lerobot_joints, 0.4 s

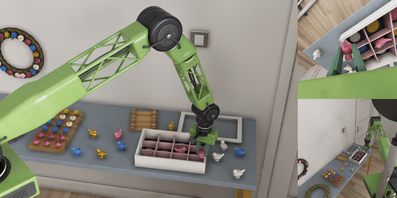R joints 11 66 92 0 22 -33, 910 -161 95, 0 0 -100, -38 93 0, 26. Torso joints 881. Base. Camera -139 -1113 1339, 52 65 -56, 78 -63 -2
{"j1.pos": 10.7, "j2.pos": 65.5, "j3.pos": 92.2, "j4.pos": -0.4, "j5.pos": 22.2, "j6.pos": -32.6, "grip.pos": 25, "t1.pos": 881.5, "forward.pos": 0.0, "left.pos": 0.0, "turn_left.pos": 0.0}

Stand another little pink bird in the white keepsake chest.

{"j1.pos": 6.7, "j2.pos": 63.6, "j3.pos": 100.7, "j4.pos": 0.6, "j5.pos": 15.9, "j6.pos": 4.2, "grip.pos": 19, "t1.pos": 881.5, "forward.pos": -0.2, "left.pos": 0.2, "turn_left.pos": 0.0}
